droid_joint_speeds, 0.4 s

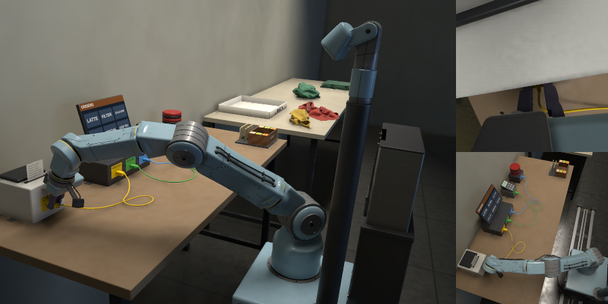R joints -40 53 -34 61 6 58 -2, 729 270 48, 42 -1 -91, -2 -100 0, 16. Torso joints 343. Base. Camera -112 1083 583, 34 -89 -31, -93 -37 6

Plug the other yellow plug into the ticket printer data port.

[-0.07, -0.08, -0.01, 0.18, 0.01, -0.11, 0.03, 0.61, 0.000, 0.000, 0.000, 0.000]
